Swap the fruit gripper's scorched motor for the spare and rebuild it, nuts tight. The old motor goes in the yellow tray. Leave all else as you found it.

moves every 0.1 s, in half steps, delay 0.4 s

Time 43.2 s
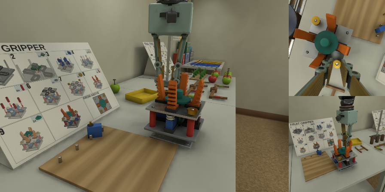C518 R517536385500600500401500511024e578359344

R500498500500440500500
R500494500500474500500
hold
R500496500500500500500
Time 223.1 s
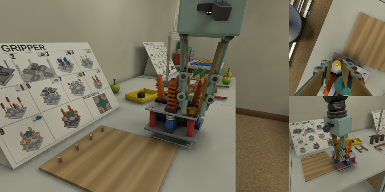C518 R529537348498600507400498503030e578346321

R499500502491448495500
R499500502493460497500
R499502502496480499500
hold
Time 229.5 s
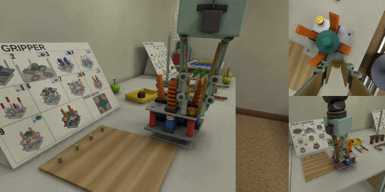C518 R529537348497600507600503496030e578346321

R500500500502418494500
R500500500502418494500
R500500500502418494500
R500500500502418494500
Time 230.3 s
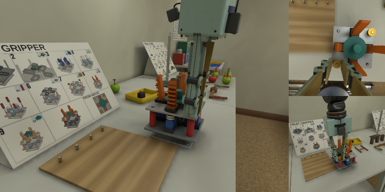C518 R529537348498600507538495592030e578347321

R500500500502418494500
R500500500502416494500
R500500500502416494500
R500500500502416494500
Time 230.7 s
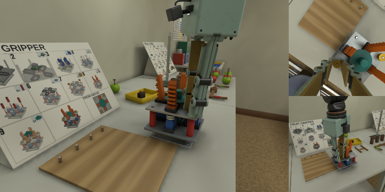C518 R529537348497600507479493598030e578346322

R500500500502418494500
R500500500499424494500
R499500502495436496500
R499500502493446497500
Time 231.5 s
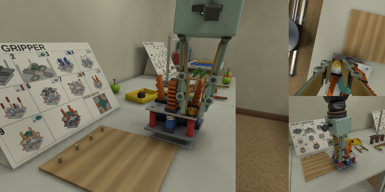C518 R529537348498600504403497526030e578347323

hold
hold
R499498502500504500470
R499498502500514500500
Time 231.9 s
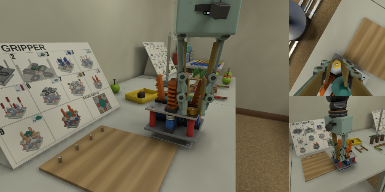C518 R529537348500600500400500506030e578348325

R500500500500540500500
R500500500500568500500
R500500500500582500500
R500500500500584500500
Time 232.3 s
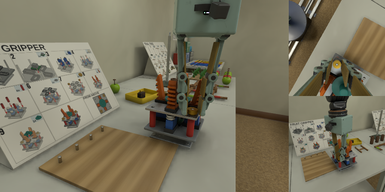C518 R529537348500600500401500510025e578348325

R500500500500584500500
R500500500500584500500
R500500500500584500500
R500500500500584500500
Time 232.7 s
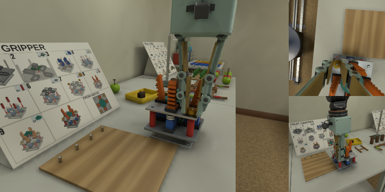C518 R529537348500600500420500559024e578348325

R500500500500584500500
R500500500500584500500
R500500500500584500500
R500500500500584500500
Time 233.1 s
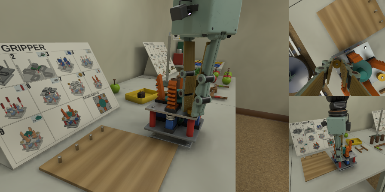C518 R529537348500600500468500595024e578348325

R500500500500584500500
R500500500500584500500
R500500500500584500500
R500500500500584500500
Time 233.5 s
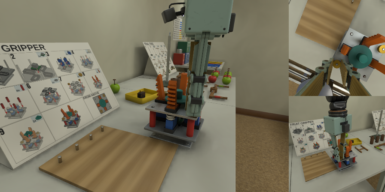C518 R529537348500600500528500596024e578348325

R500500500500586500500
R500500500500584500500
R500500500500584500500
R500500500500584500500
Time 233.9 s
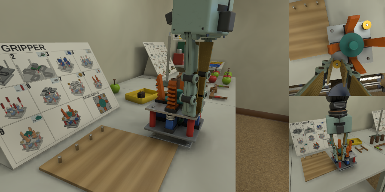C518 R529537348500600500578500563024e578348325

R500500500500584500500
R500500500500584500500
R500500500500584500500
R500500500500584500500
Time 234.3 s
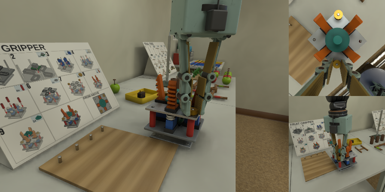C518 R529537348500600500600500506024e578348325

R500500500500584500500
R500500500500582500500
R500500500500580500500
R500500500500572500500
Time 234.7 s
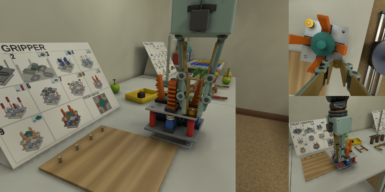C518 R529537348500600500586500448024e578348325

R500500500500564500500
R500500500500554500500
R500500500500544500500
R500500500500528500500
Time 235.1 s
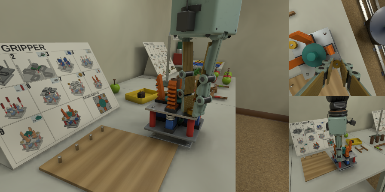C518 R529537348500600500546500411024e578348325

hold
hold
hold
R500500500500502500510
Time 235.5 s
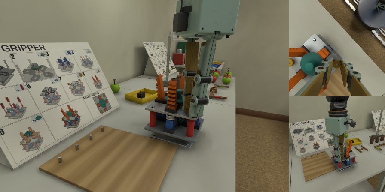C518 R529537348500600500518500402025e578348325

R500500500500502500505
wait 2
R500494500500500500500
R500482500
R501458498
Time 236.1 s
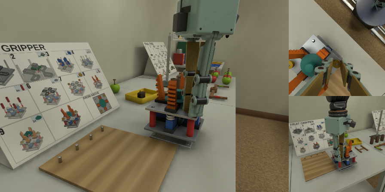C518 R529537348500600500517500401031e578348325

R503434500
R515414494
R532408485
R554410474
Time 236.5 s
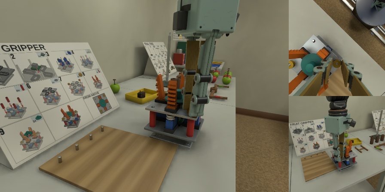C518 R529535348500600500517500401031e581345324

R567418467
R573426463
R569434465
R558450472
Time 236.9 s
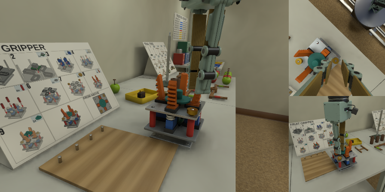C518 R534518346499600500517501401031e595332317

R541466481
R522484489
R509494495
hold
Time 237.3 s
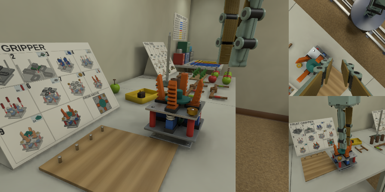C518 R547503340498600501517501401031e611320309

hold
hold
hold
hold
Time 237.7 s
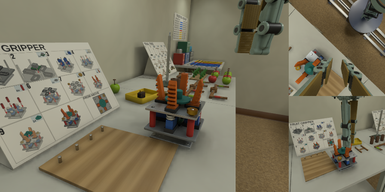C518 R552499338499600500517500401031e614319308

hold
hold
hold
hold
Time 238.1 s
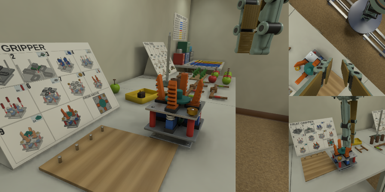C518 R552499338500600500517500401031e614319308

hold
hold
hold
hold
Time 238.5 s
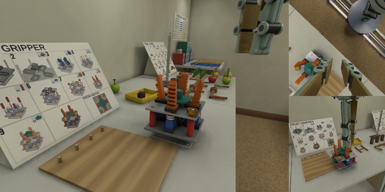C518 R552499338500600500517500401031e614319308

hold
hold
hold
hold
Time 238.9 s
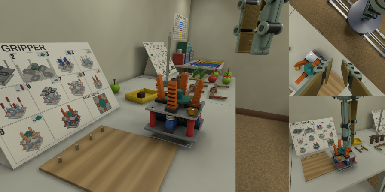C518 R552499338500600500517500401031e614319308

done
